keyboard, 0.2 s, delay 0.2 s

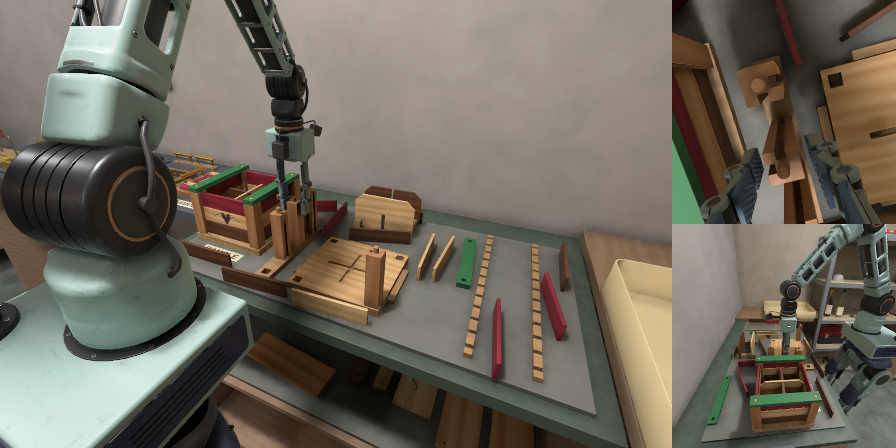R -104 356 762, 0 100 0, 90 0 -45, 45. Base. Camera 496, 0 48 88, 100 1 0

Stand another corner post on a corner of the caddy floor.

> x23
